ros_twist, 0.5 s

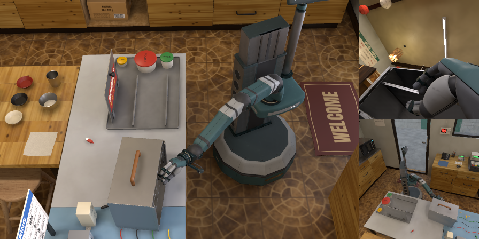R 468 -796 167, 46 -86 -23, 6 -22 97, 25, tips 15 27 124, 22 67 125, 4 67 125. Base. Camera 1324 -1021 1775, -56 21 -80, 38 92 -3

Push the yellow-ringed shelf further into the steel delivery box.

twist: {linear: {x: 0.009, y: 0.078, z: 0.016}, angular: {x: 0.07, y: 0.03, z: 0.05}}
gripper: {position: 0.077}
thumb: {thumb_x: 0.001, thumb_y: -0.058, thumb_z: 0.000}
index: {index_x: -0.001, index_y: 0.056, index_z: 0.001}
middle: {middle_x: -0.002, middle_y: 0.059, middle_z: 0.000}
cmd_vel: {linear: {x: 0.000, y: 0.000}, angular: {z: 0.000}}
